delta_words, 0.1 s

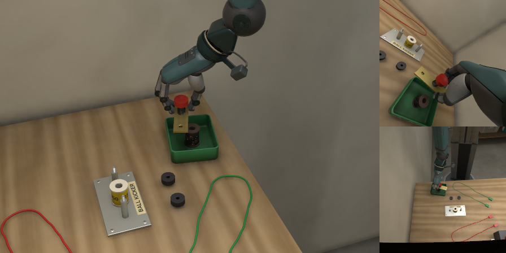R -20 599 852, 0 99 15, -100 0 3, 23, tips 15 28 124, 24 66 125, 6 66 125. Base. Camera 1567, 0 61 79, 100 1 0

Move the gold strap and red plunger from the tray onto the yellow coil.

R left 28 up 2 near 36 ccw 5 close 15t502517495i499492498m500492498 B500500500
